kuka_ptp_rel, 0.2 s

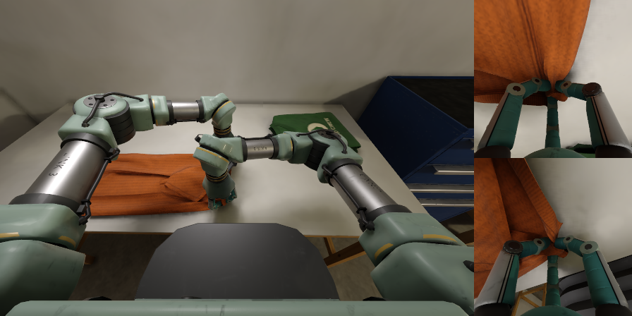R joints 76 6 -86 111 -144 121 33, 362 54 815, 0 0 -100, -86 -50 0, 6, tips 0 -13 144, 9 5 143, -9 5 142. L joints 91 15 -103 82 -115 92 69, 544 50 815, 0 0 -100, 86 51 0, 5, tips 0 11 143, 10 -5 142, -8 -5 143. Torso joints 286. Base. Head 0 48. Camera 104 0 1320, 67 0 -75, 0 -100 0

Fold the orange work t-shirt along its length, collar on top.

R: PTP_REL {A1 0.03, A2 -0.25, A3 0.00, A4 -0.29, A5 0.02, A6 -0.02, A7 -0.02}
R: GRIP(3.6)
R: SET_thumb({thumb_x 0.0, thumb_y 0.6, thumb_z -0.9})
L: PTP_REL {A1 0.00, A2 0.10, A3 -0.01, A4 0.07, A5 -0.01, A6 -0.02, A7 -0.02}
L: GRIP(4.1)
L: SET_thumb({thumb_x 0.0, thumb_y -1.2, thumb_z -0.5})
L: SET_index({index_x -1.1, index_y 0.5, index_z -1.0})
L: SET_middle({middle_x 1.3, middle_y 1.6, middle_z -1.1})
